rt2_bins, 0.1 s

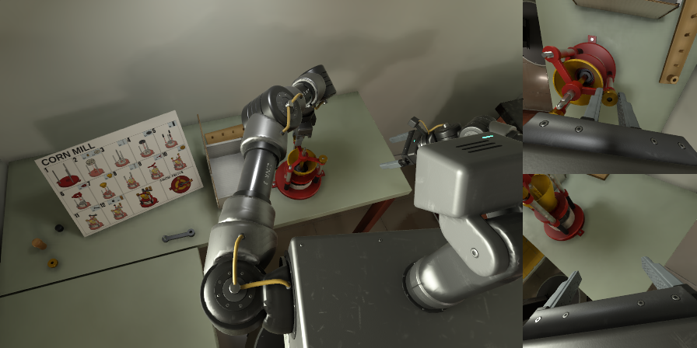R 587 -261 136, 31 54 -79, 87 -50 0, 108. L 638 53 172, 0 0 -100, 99 10 0, 26. Base. Camera -38 243 1128, 49 -6 -87, -7 -100 2

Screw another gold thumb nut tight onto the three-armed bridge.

0 128 128 128 128 128 128 5 128 128 128 128 128 89 219 128 128 128
